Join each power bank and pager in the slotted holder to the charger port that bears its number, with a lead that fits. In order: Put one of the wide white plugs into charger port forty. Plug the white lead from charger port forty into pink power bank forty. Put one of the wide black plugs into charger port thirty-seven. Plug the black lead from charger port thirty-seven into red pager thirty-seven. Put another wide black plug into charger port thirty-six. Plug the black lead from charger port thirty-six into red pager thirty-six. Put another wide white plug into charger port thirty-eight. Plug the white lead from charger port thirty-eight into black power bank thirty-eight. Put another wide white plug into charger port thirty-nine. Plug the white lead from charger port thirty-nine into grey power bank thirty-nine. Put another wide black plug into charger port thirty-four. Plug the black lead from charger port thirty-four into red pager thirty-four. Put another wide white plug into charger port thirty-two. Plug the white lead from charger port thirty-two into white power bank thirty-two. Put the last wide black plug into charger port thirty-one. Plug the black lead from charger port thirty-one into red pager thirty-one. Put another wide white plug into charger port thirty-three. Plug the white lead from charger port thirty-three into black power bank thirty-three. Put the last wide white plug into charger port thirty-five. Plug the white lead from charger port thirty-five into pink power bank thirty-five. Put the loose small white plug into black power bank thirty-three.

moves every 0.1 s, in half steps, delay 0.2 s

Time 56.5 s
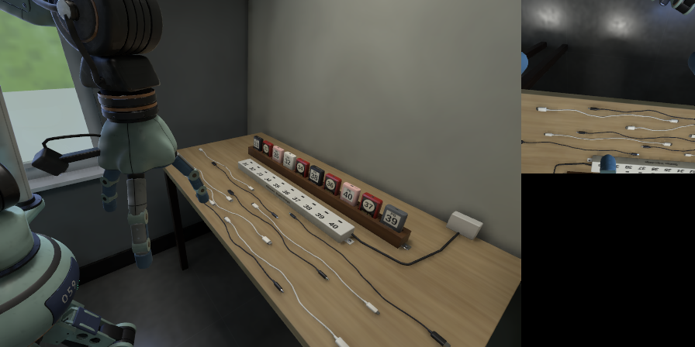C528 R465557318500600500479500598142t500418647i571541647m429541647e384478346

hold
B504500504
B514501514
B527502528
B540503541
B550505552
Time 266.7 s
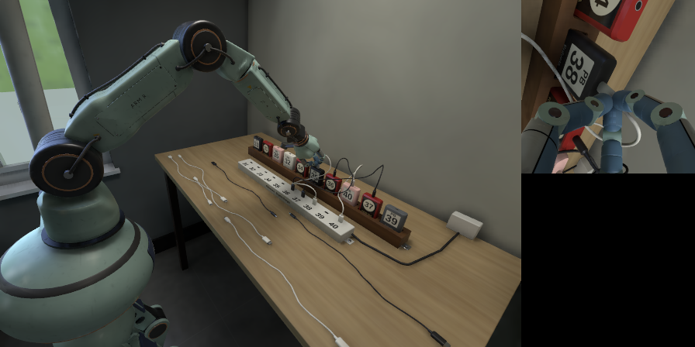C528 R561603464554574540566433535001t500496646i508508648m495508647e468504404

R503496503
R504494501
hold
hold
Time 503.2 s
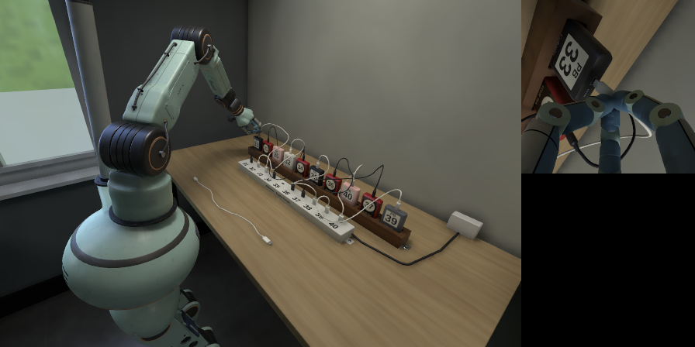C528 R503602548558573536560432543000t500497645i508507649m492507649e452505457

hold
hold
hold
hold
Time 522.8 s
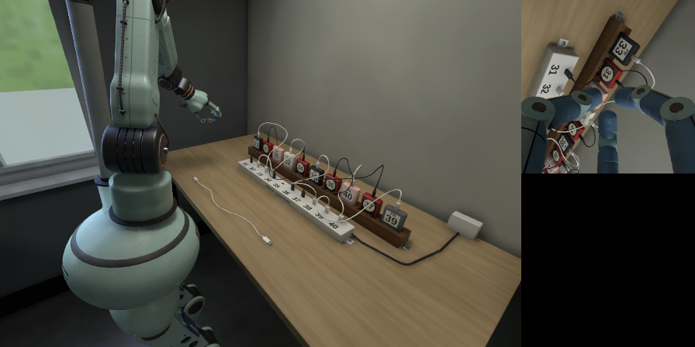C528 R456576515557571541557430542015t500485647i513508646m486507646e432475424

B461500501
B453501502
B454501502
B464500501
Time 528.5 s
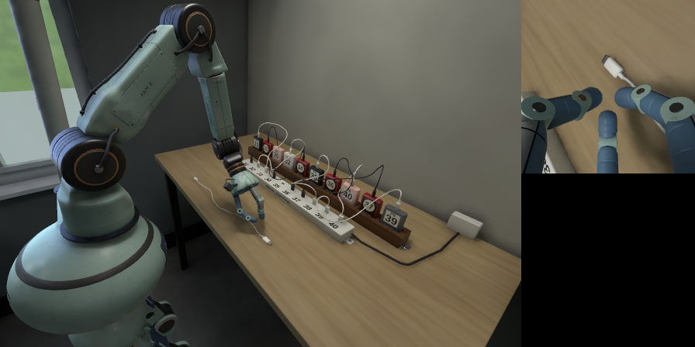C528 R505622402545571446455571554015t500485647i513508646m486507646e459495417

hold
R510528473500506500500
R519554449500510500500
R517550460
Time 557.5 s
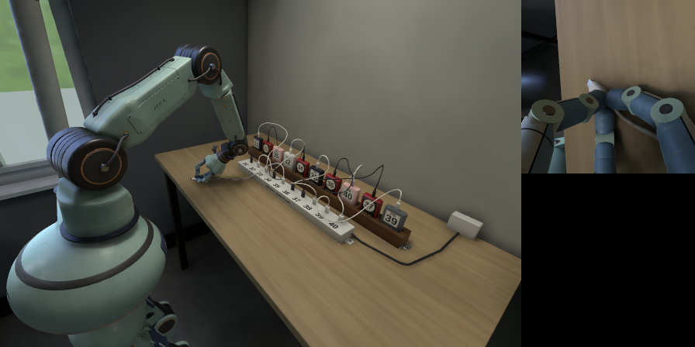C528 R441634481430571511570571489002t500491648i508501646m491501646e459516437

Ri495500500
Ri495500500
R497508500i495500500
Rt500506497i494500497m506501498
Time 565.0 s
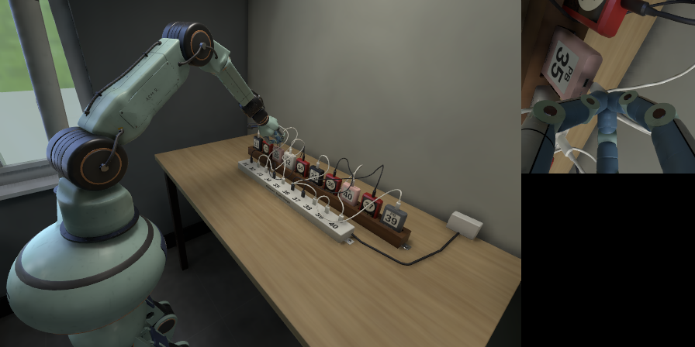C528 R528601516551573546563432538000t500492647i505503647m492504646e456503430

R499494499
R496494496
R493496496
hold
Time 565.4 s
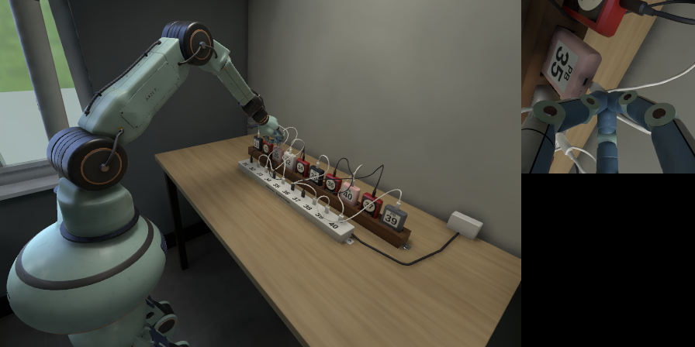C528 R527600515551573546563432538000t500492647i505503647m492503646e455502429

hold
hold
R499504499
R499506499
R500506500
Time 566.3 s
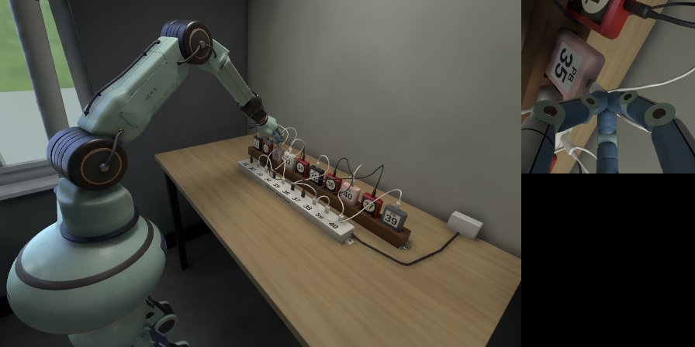C528 R526601515551573546563432538000t500492647i505503647m492504646e455502429

hold
R500504500
R499506499
R499510499
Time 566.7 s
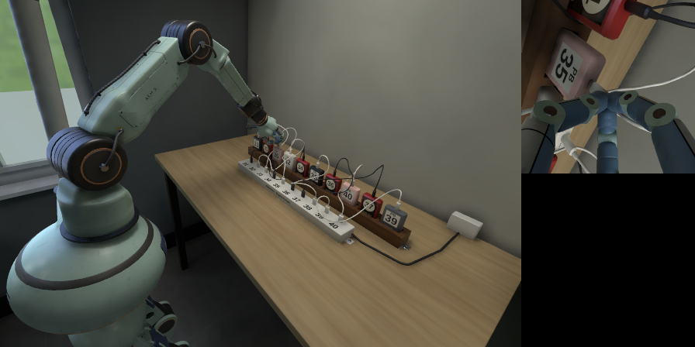C528 R526601515551573546563432538000t500492647i505503647m492504646e455503429

R499514499
R497518497
R497522497
R500522497
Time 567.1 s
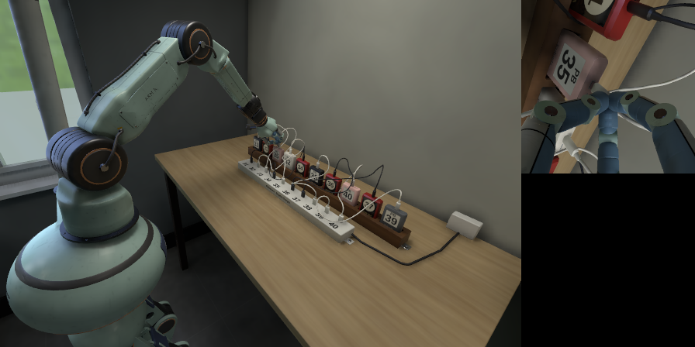C528 R526602515551572546563432538000t500493646i505505648m492505646e455503430

R501524496
R500522497
R500524497
R499524499
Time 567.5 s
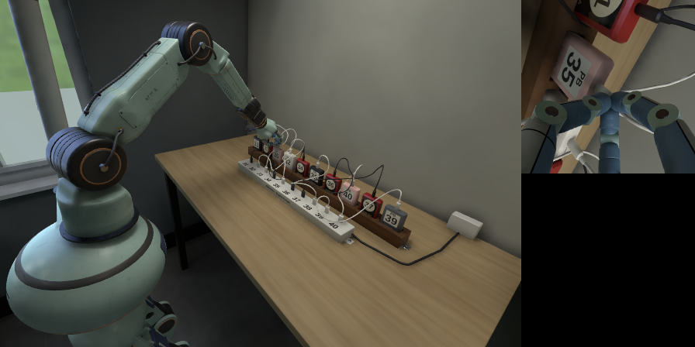C528 R526603514551572547562431537001t500495645i506507648m492507646e455503430

R499522501
R500522503
R501522504
R503518503
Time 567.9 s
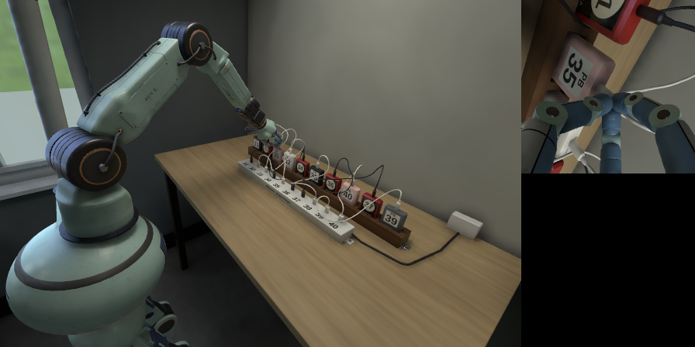C528 R526603514552572547562431537002t500496645i506508648m492508646e455503430

R501514499
R503506500
R503498503
R503496503
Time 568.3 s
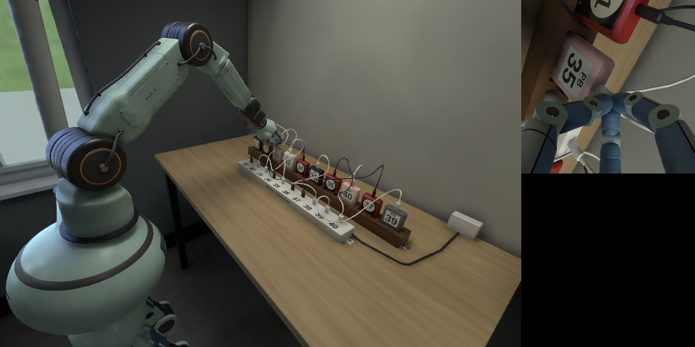C528 R526603514551572546562431537001t500496645i506508648m492508646e455503430

R501494501
hold
hold
R500502500t500505498i490493494m507496496
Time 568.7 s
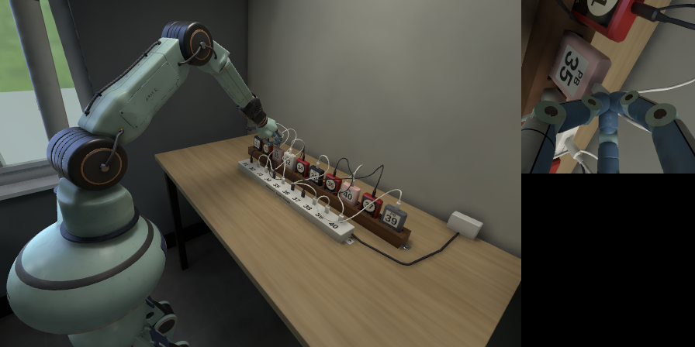C528 R526602515551573546563432538000t500494646i505504648m493504646e455503430

R500504500t500505497i489493493m508495495
Rt500506497i488492492m509495495
Rt500504498i492494494m506497497
hold
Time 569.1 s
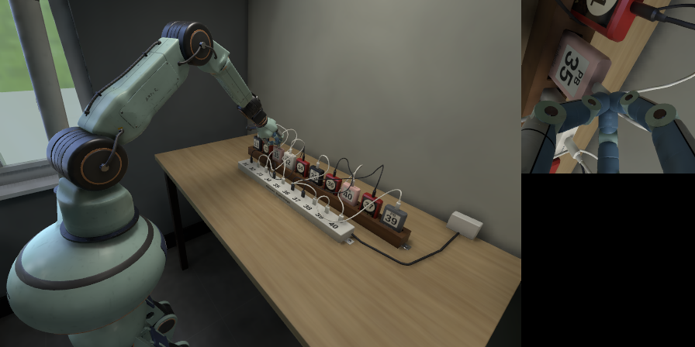C528 R526602515551573546563432538000t500494645i505504648m493504646e455503430

hold
R500502500t500503498i493494495m505497497
Rt500498500i499498498m501499499
Rt500493501i505502499m496502500
Rt500492501i507503499m495503501
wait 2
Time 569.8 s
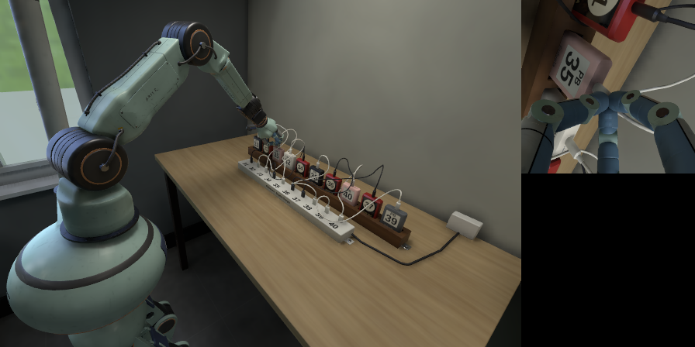C528 R526602515551573546563432538002t500491646i507505647m492505646e455503430

hold
hold
hold
hold
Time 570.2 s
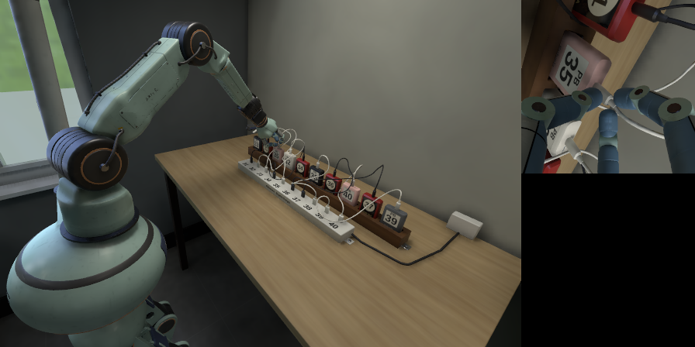C528 R526603515551573546563432538013t500485646i512507646m488507647e455503430

R499500499
R497496497
R493490493
R489482489
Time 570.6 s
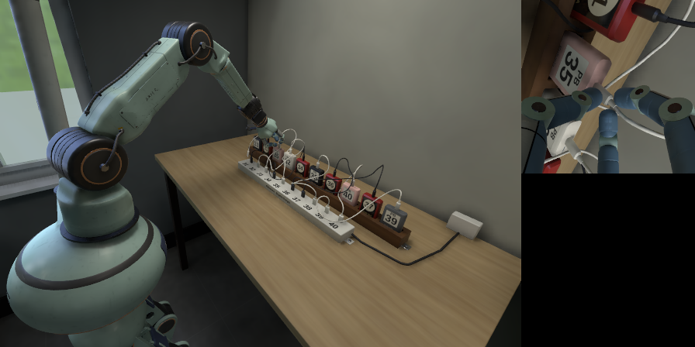C528 R526602515551573546563432538013t500485646i513508646m488507647e455503430

R480474483
R473464476
R464452468
R457440461
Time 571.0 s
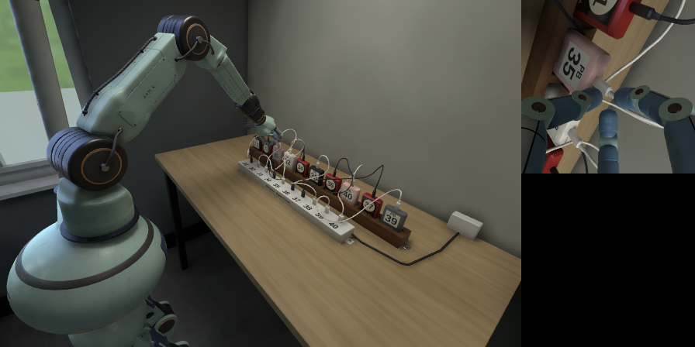C528 R524599512551573546563432538013t500485646i513507646m488507647e453499427

R449434455
R443440452
R437452450
R429464447
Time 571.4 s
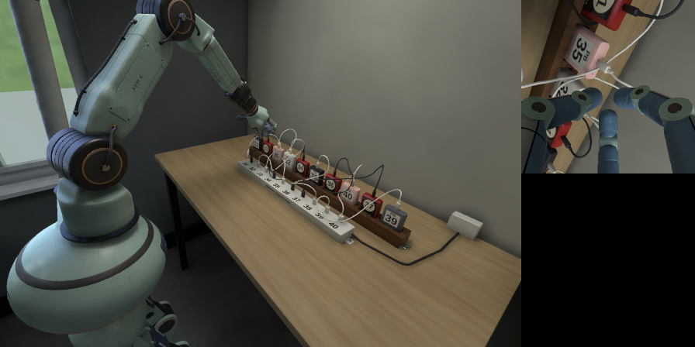C528 R515586504551573546563432538013t500485646i513507646m488507647e445487418

R423476447
R420488447
R418494447
R420498447
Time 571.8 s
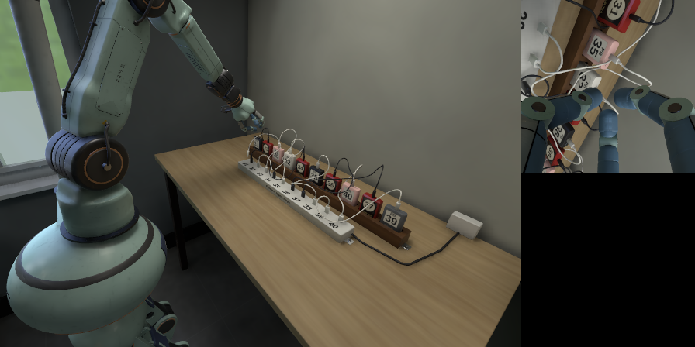C528 R498577492551572546563432538013t500485646i513507646m488507647e433475403

R420498447
R419498448
R437498461
R472500480
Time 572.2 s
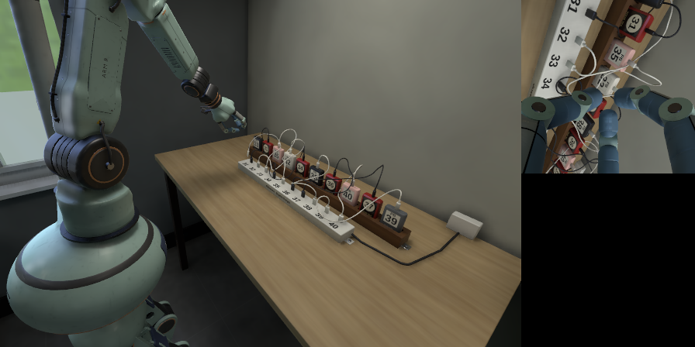C528 R482576482551572546563432538013t500485646i513507646m488507647e426470395

hold
R501504501
hold
hold
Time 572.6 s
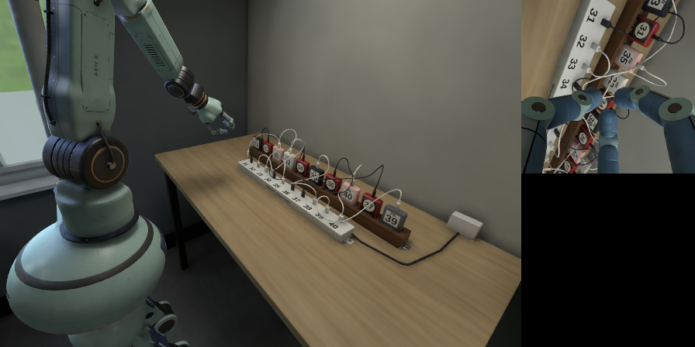C528 R474576477551573546563432538013t500485646i513507646m488507647e423468390

Rt500488500i511506500m489506500
Rt500476500i521512500m479512500
Rt500472500i525514500m475514500
Rt500481500i518510500
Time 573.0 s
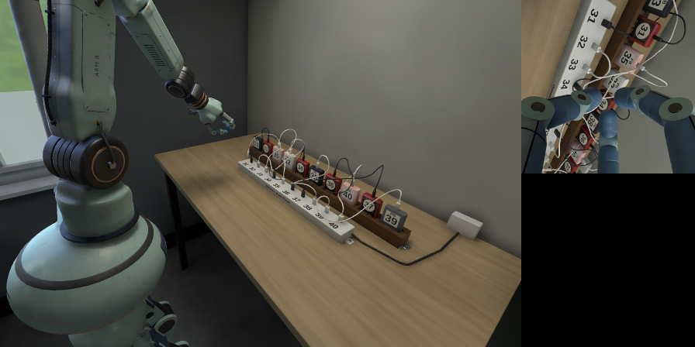C528 R474576477551573546563432538025t500479647i517510646m483510647e423468390

hold
hold
hold
hold
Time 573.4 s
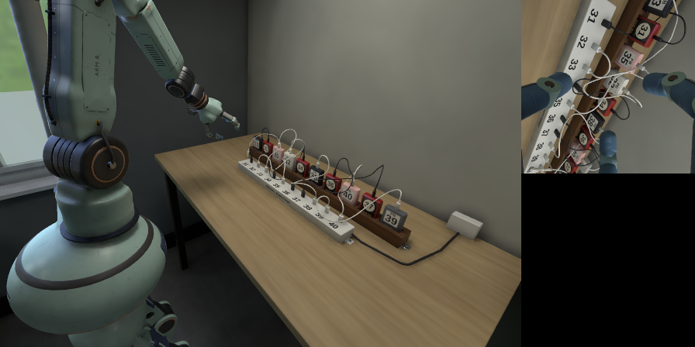C528 R474576477551573546563432538072t500456647i538522646m462522647e423468390

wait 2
R502510533497500503500t500512500i490494500m511494500
R503520565492500506500
R503526579490500507500t500513500i490494500m511494500
R501526579492500506500t500513500i490494500m511494500
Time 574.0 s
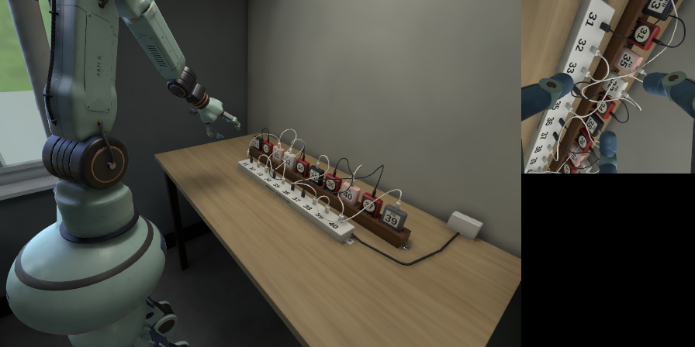C528 R475578483549575544564435540058t500464647i532519647m468519647e425470396

R501524576492498506500t500513500i490494500m511494500
R502524578492498506500t500511500i490494500m511493500
R503524576493500507500i495498500m505497500
R503528576493500507500i495498500m504497500
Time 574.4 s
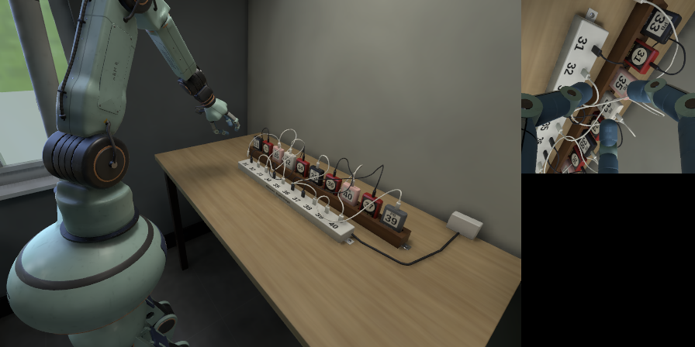C528 R475584500545580539567441544030t500479647i521512647m480512647e428477412

R506530576492498506500t500503499i498499499m503498499
R509532573493498504500t500506497i493496497m508495496
R512536571494500506500t500500499i498499500m501500500
R515542568494500506500t500498501i499499501
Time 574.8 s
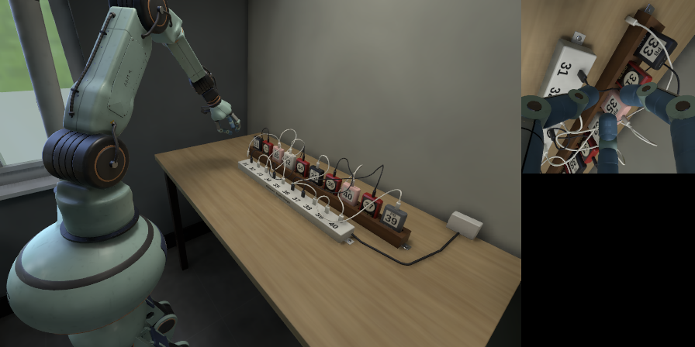C528 R476590516541585533570447548019t500484646i516510646m485508646e431488426

R519548563493498504500
R520550559494498503500
R523552556497500503500
R524554552497500503500
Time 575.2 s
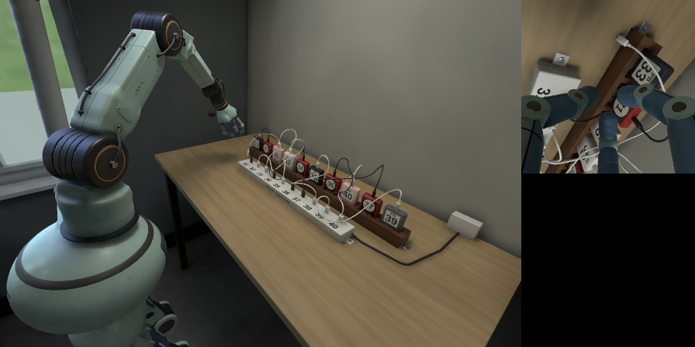C528 R480600530538588529572452551020t500482647i515509647m485509647e435502440

R524556552496500504500
R524550549496500504500
R514532531
R504510510
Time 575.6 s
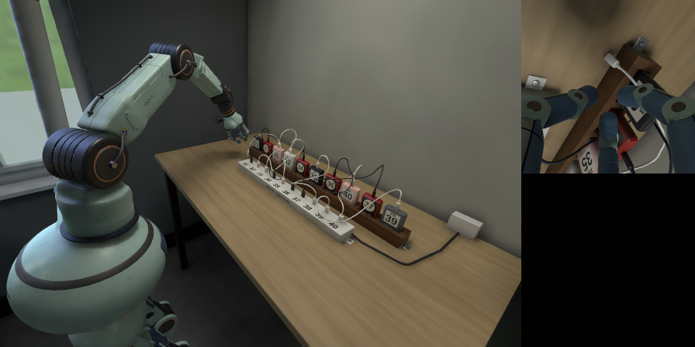C528 R485612541535590525573457553020t500482647i515509647m485509647e439520450

hold
hold
hold
hold
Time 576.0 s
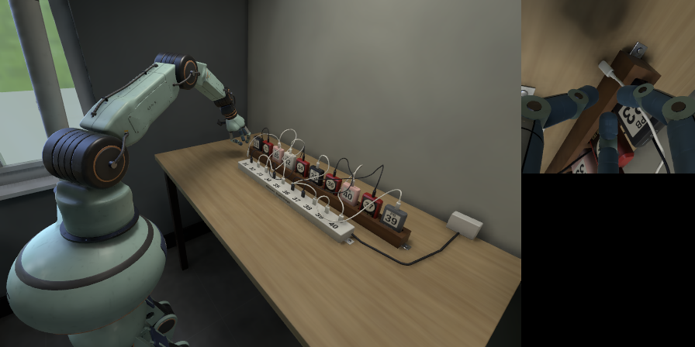C528 R486613543535590525573457553020t500482647i515509647m485509647e439522451

hold
R500498503
hold
hold
hold
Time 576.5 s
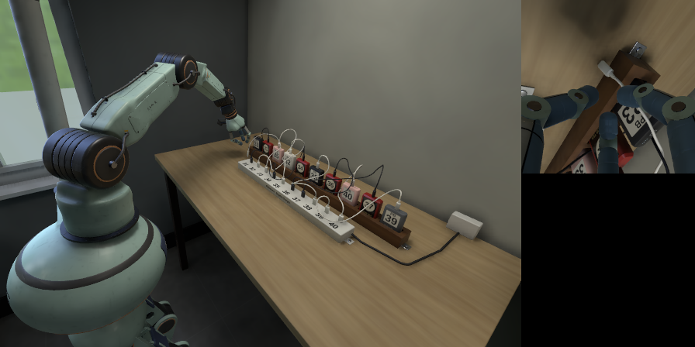C528 R486613543535590526573456552020t500482647i515509647m485509647e439523451

R500510506500508494500
R499520510500518486500
R499526513500524483500
R497524514500526483500
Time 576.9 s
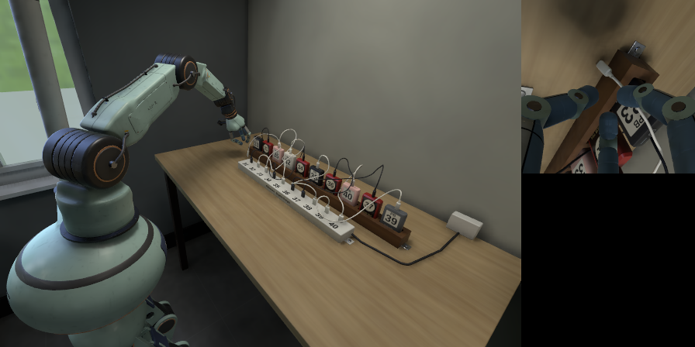C528 R486614544539589524574454550020t500482647i515509647m485509647e438526453

R499524513498524484500
R500524511500522486500
R500514508501512490500
R500504503
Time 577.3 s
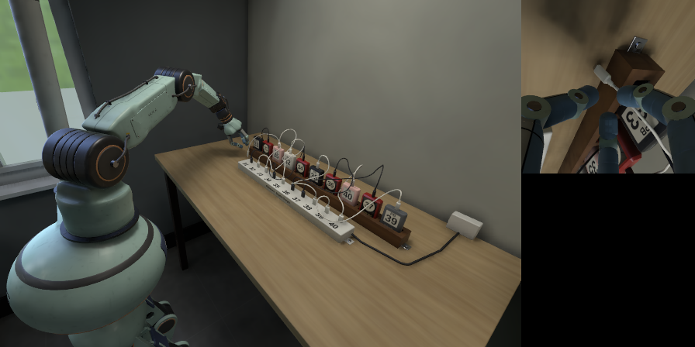C528 R486620546552584515576446536020t500482647i515509647m485509647e433539458

hold
R500500500500500500500
hold
hold
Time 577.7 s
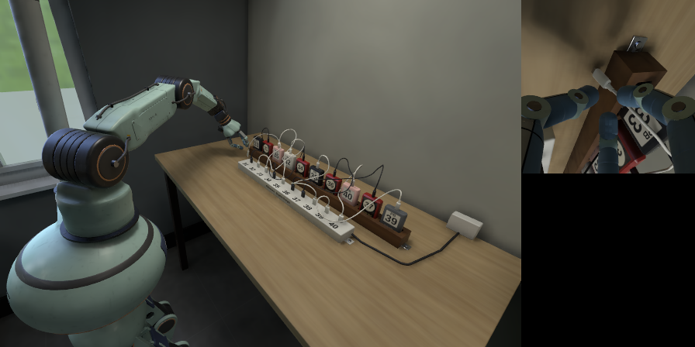C528 R486621547556582514575443533020t500482647i515509647m485509647e433540459

hold
hold
R499502499
hold
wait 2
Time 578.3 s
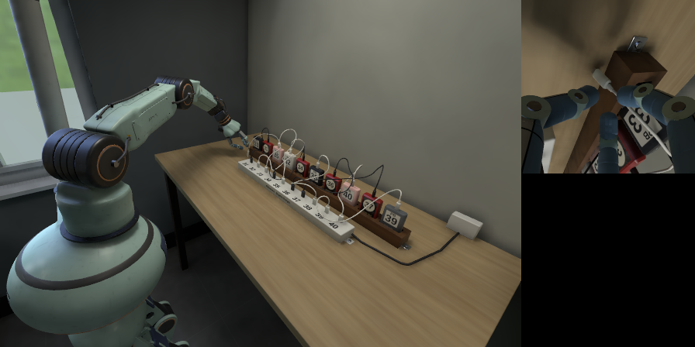C528 R486621547556582513575443533020t500482647i515509647m485509647e433540459

R517516503500502506500
R531532505500502511500
R528532505
R516518504500500503500
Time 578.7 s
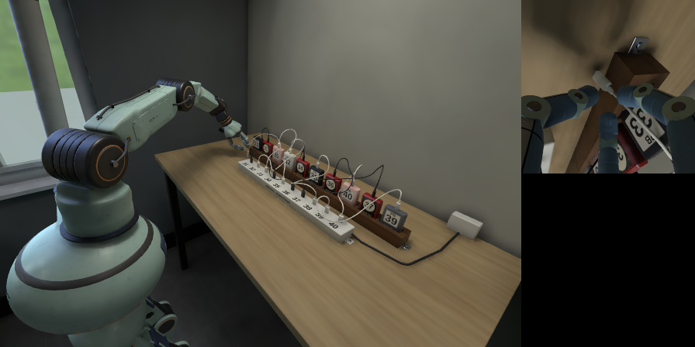C528 R489624547552584513578447533020t500482647i515509647m485509647e435546459

R504508501
R503504500
Ri502502501
hold
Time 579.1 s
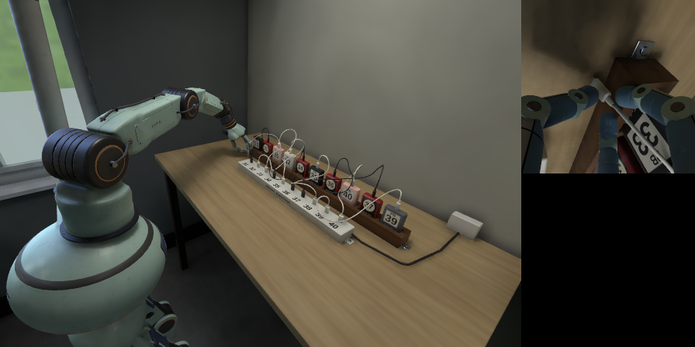C528 R491626548551585513579447533019t500482647i514507646m485509647e436550459

Rt500506500i497499501m505497500
hold
Rt500506500i497499501m505497500
Rt500506499i496498500m505497499
Rt500506500i495498500m505497500
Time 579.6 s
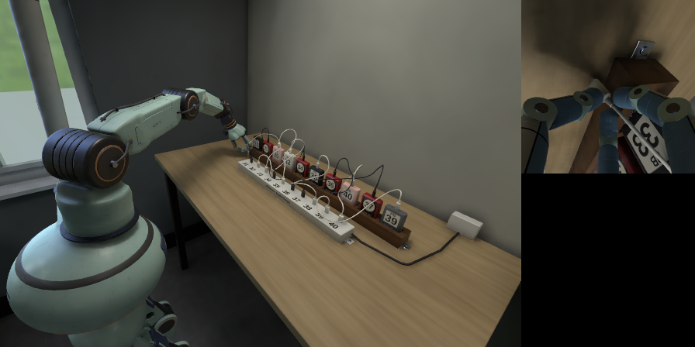C528 R491627548551585513579448533010t500488647i511506647m489507647e436550459

Rt500505500i495498500m505497500
Rt500499500i495497500m505497500
Rt500499499i494496499m506496499
Ri493496498m507495498
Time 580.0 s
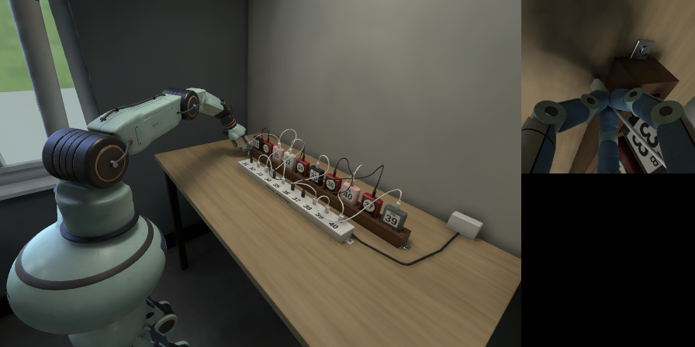C528 R491627548551585513579447533003t500491647i509505648m492505648e436550459

Rt500501500i496498498m504498498
Rt500506498i490495494m510495494
Rt500513494i482490488m518490488
Rt500513493i481490487m519490487
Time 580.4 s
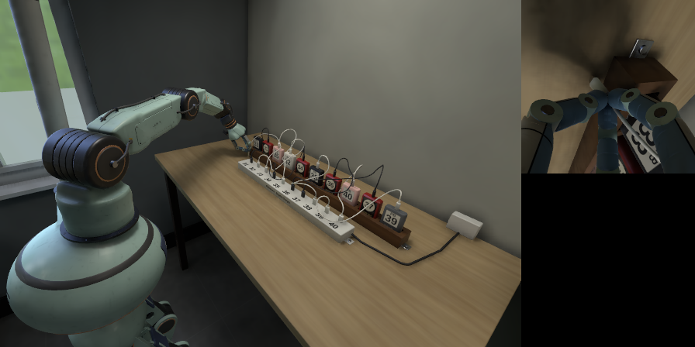C528 R491626548551585513579447532001t500491647i508504648m493503649e436550459

hold
R500504500t500506497i488493493m513493492
Rt500503499i491495495m510495495
hold
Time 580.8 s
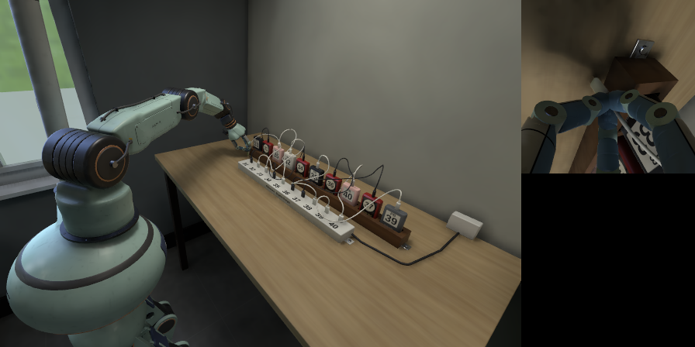C528 R491626548551585513579447532000t500494646i506503648m494503648e436550459

Rt500503498m510495494
hold
R500502500
R500498500
R500490500
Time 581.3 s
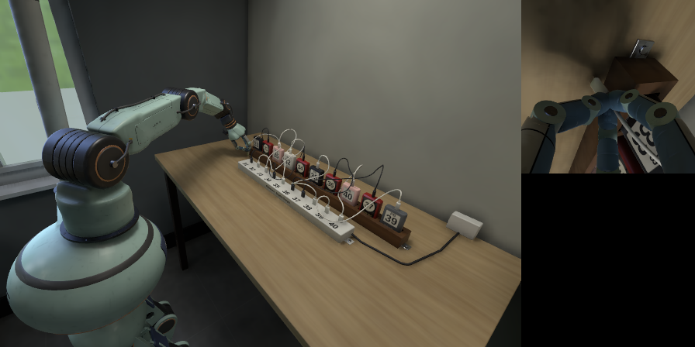C528 R491626548551585513579447532000t500494645i506503648m494503648e436549459

R499480499
R497468497m511495494
R497462497
R497458497
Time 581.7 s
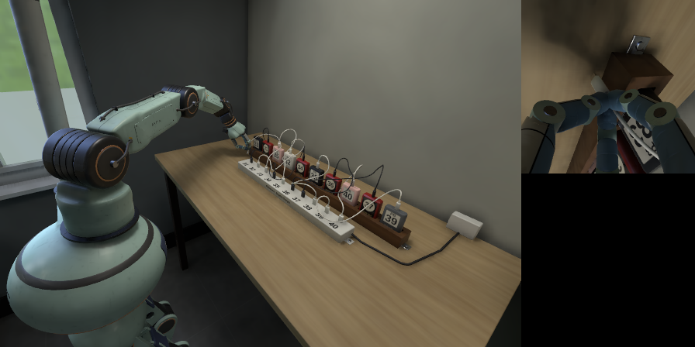C528 R491622547551585513579447533000t500494645i506503648m494502648e436546459

R496458499
R499472499
hold
R500500500
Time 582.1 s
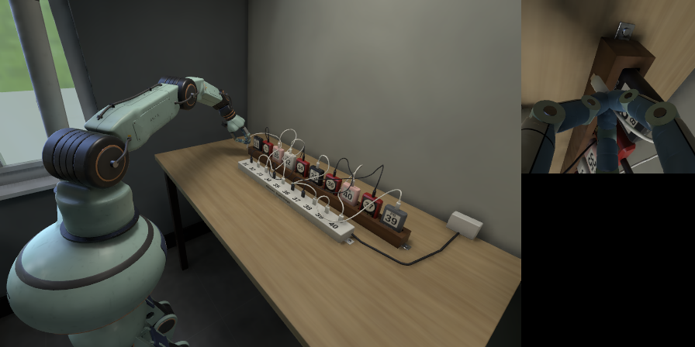C528 R490615547551585513579447533000t500494645i506503648m494502648e436540458

hold
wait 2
R503460494501486496500
R506420489503472494500
R513404487503466494500t500504498
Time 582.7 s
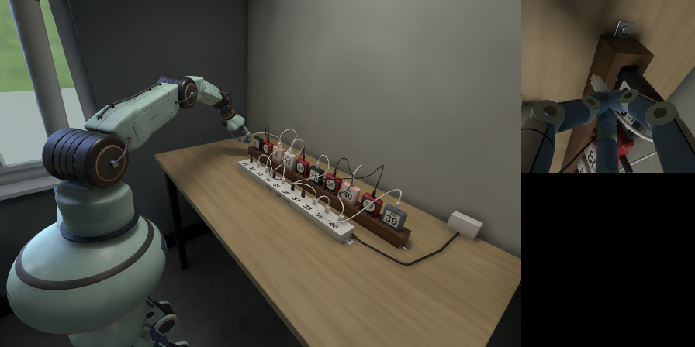C528 R490614547551585513578447534000t500493645i506503648m494502648e436535456

R527422493501466493500
R555458509501470493500
R574488519501478496500
R552504515501488499500
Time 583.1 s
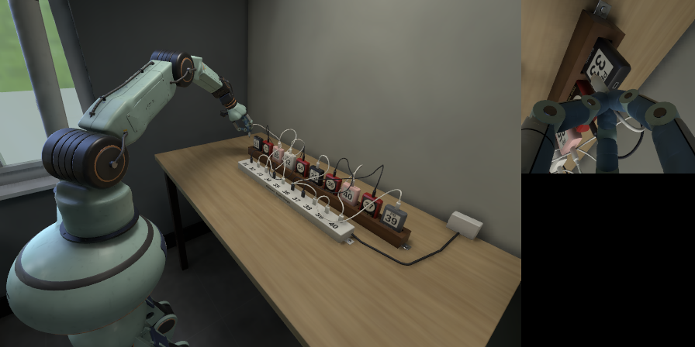C528 R493597545551582526566443548000t500493645i506503648m494502648e437519450

hold
hold
hold
hold
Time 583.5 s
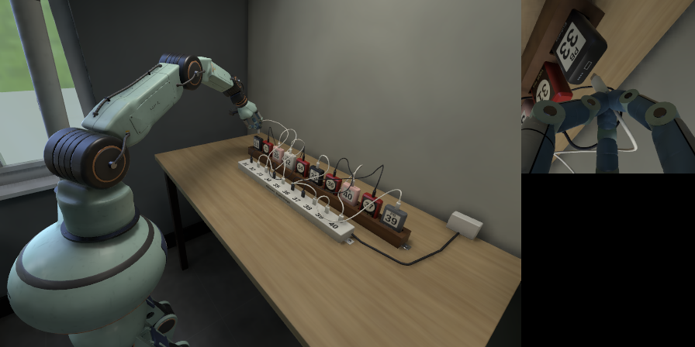C528 R503595548549581532560441555000t500493645i506503648m494502648e443522449

hold
R509510506
R514518508
R511520506
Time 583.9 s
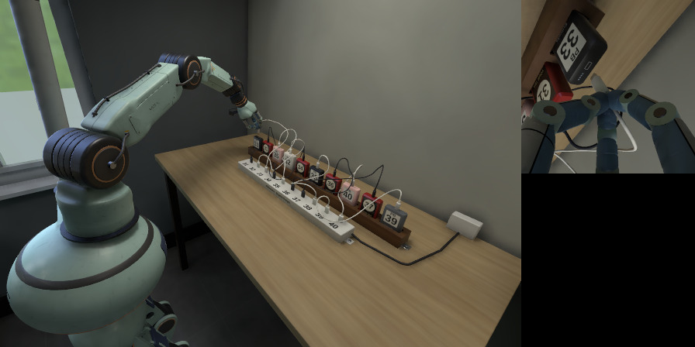C528 R503596549550580533560441555000t500493645i506503648m494502648e443524450

R504514501
R500510500
R500508500
R500506500
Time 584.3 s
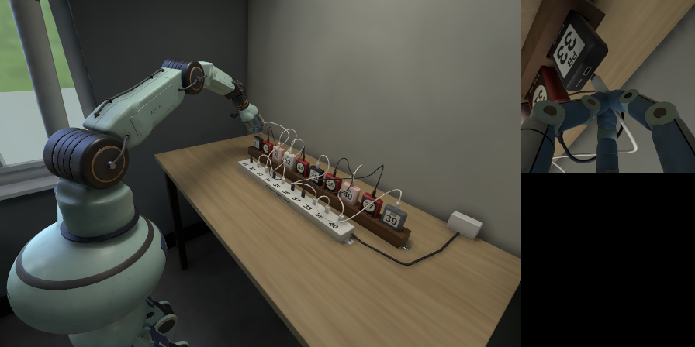C528 R505599550550581532560441555000t500493645i506503648m494502648e444526451

R500506500
hold
hold
R500500500
